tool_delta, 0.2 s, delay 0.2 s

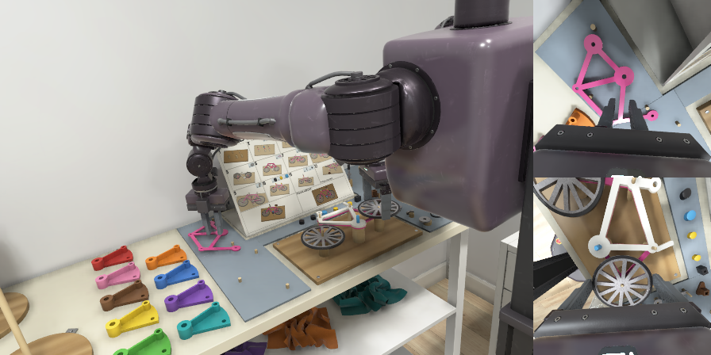R 228 489 929, 0 100 0, -15 0 99, 108. L -220 530 973, 0 100 0, 97 0 -23, 24. Base. Camera 1376, -5 37 93, 99 13 0

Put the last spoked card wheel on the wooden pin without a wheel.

R501499511500500500490 L500500500 B500500500
